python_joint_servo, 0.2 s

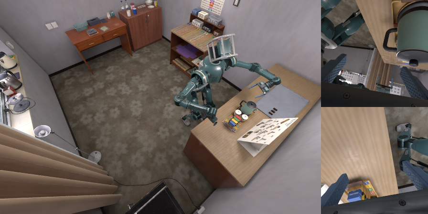R joints 68 80 -60 107 102 -92 -60, 393 -364 169, -1 26 -97, -100 5 2, 110. L joints 69 49 -56 83 124 -100 -72, 450 196 215, -35 -67 -65, 91 -40 -8, 110. Torso joints 367. Base. Camera 599 -1059 1298, -45 30 -84, 59 81 -3
right.servo_j([1.185, 1.398, -1.050, 1.875, 1.788, -1.609, -1.041])
right.gripper.move(0.110)
left.servo_j([1.205, 0.857, -0.974, 1.446, 2.166, -1.746, -1.257])
left.gripper.move(0.110)
torso.move(0.367)
base.move(0.000, 0.000, 0.000)

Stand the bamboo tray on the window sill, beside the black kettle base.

right.servo_j([1.261, 1.365, -1.112, 1.884, 1.773, -1.625, -1.041])
left.servo_j([1.204, 0.857, -0.974, 1.446, 2.165, -1.746, -1.258])
